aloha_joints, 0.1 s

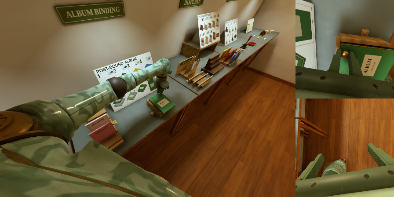R joints 53 120 -22 132 -99 93 11, 305 -433 421, 42 -10 -90, -21 -98 1, 110. L joints 67 12 -56 49 88 -111 -149, 594 170 88, 0 -1 -100, -54 -84 0, 19. Torso joints 415. Base. Head 26 49. Camera 112 33 590, 59 28 -75, 43 -90 0
[1.163, 0.216, -0.971, 0.850, 1.544, -1.938, -2.595, 0.17, 0.917, 2.091, -0.382, 2.305, -1.734, 1.628, 0.192, 1.00, 0.415, 0.000, 0.000, 0.000, 0.446, 0.851]

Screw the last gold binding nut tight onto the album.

[1.178, 0.220, -1.008, 0.842, 1.569, -1.919, -2.851, 0.29, 0.917, 2.091, -0.381, 2.304, -1.734, 1.628, 0.191, 1.00, 0.415, 0.000, 0.000, 0.000, 0.444, 0.850]
